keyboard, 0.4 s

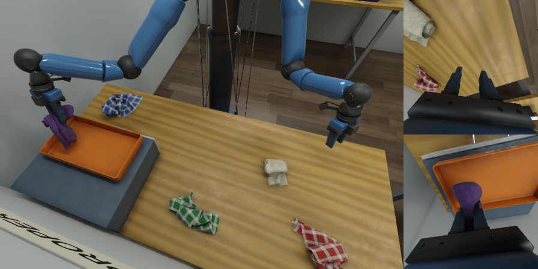R -589 603 481, -8 96 -28, 95 -1 -32, 17. L 510 713 407, 9 97 -24, 90 2 43, 41. Base. Camera 885, -3 84 54, 100 4 0

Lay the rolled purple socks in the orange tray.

R> d15 f23 w11 i1 q2 l9 x6
